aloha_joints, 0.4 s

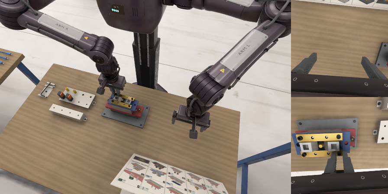R joints 97 11 -114 110 -67 -2 5, 352 -3 150, 0 -1 -100, 5 -100 1, 15. L joints 111 69 -128 108 -70 1 -53, 423 361 172, 0 0 -100, 1 -100 0, 110. Torso joints 871. Base. Camera 709 287 857, -46 -18 -87, -31 95 -3
[1.940, 1.205, -2.239, 1.881, -1.225, 0.026, -0.927, 1.00, 1.690, 0.189, -1.987, 1.926, -1.169, -0.028, 0.086, 0.13, 0.871, 0.000, 0.000, 0.000]

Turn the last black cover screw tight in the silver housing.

[1.942, 1.205, -2.238, 1.882, -1.226, 0.026, -0.928, 1.00, 1.795, 0.160, -2.089, 1.950, -1.050, 0.035, -0.726, 0.00, 0.870, 0.000, 0.000, 0.000]
